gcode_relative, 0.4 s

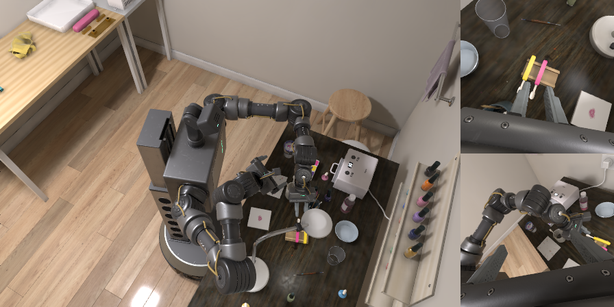R 367 -98 449, 41 69 -60, 68 -66 -31, 110. L 517 -95 122, 12 -50 -86, -98 -17 -4, 26. Base. Camera 347 -784 1583, -11 54 -83, 98 18 -2

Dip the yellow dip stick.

T1 G91 G1 X0.1 Y-0.3 Z0.0
T2 G91 G1 X23.8 Y-23.2 Z-36.1 A7.7 B-7.5 C-7.6 S25.7
